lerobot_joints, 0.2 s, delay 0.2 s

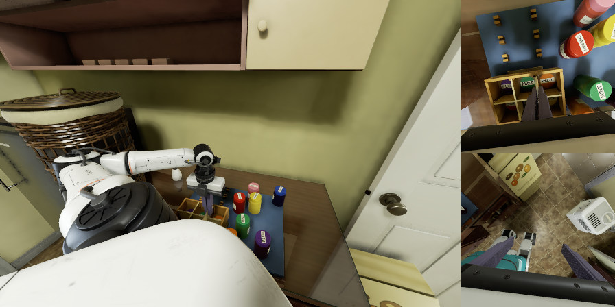R joints 151 52 -111 118 -45 99 -117, 303 -219 393, 0 0 -100, 0 -100 0, 128. L joints 105 122 -113 125 -103 86 -126, 208 509 80, 0 1 -100, 76 -65 0, 3. Torso joints 360. Base. Head 65 29. Camera 108 82 581, 37 79 -48, 91 -42 0
{"right_j1.pos": 151.4, "right_j2.pos": 51.6, "right_j3.pos": -111.1, "right_j4.pos": 117.6, "right_j5.pos": -44.8, "right_j6.pos": 99.4, "right_j7.pos": -117.3, "right_grip.pos": 100, "left_j1.pos": 104.9, "left_j2.pos": 121.9, "left_j3.pos": -113.2, "left_j4.pos": 124.8, "left_j5.pos": -102.7, "left_j6.pos": 86.0, "left_j7.pos": -125.8, "left_grip.pos": 3, "t1.pos": 360.5, "forward.pos": 0.0, "left.pos": 0.0, "turn_left.pos": 0.0, "pan.pos": 65.2, "tilt.pos": 28.9}

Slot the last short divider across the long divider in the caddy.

{"right_j1.pos": 151.3, "right_j2.pos": 51.6, "right_j3.pos": -111.1, "right_j4.pos": 117.6, "right_j5.pos": -44.9, "right_j6.pos": 99.4, "right_j7.pos": -117.3, "right_grip.pos": 100, "left_j1.pos": 104.6, "left_j2.pos": 121.8, "left_j3.pos": -114.1, "left_j4.pos": 124.6, "left_j5.pos": -103.2, "left_j6.pos": 85.0, "left_j7.pos": -125.8, "left_grip.pos": 0, "t1.pos": 360.3, "forward.pos": 0.0, "left.pos": 0.0, "turn_left.pos": 0.0, "pan.pos": 65.0, "tilt.pos": 28.9}
